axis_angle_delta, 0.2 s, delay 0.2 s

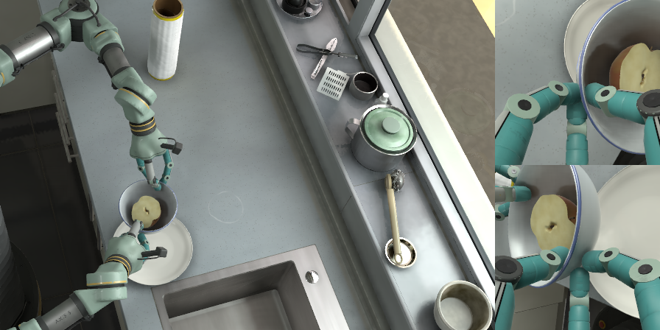R 516 219 115, -14 81 -58, 10 -57 -82, 10, tips 0 -15 146, 9 8 145, -9 7 144. L 493 358 120, 47 -30 -83, 30 -83 47, 0, tips 0 14 144, 6 1 145, -3 -2 145. Camera 827 -434 1738, -9 51 -86, 89 43 16

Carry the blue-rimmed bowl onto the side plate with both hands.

right position: 4.5 -4.1 -2.4; rotation: 0.63 0.17 0.76 1.0; gripper: 0.0; thumb: 0.0 0.9 -0.4; index: -0.3 -1.0 -0.4; middle: -0.1 -0.7 -0.1
left position: 4.3 -4.3 -2.4; rotation: -0.80 -0.55 0.22 0.4; gripper: 2.5; thumb: 0.0 -1.9 -1.2; index: -3.1 1.3 -2.7; middle: 2.8 1.7 -2.7
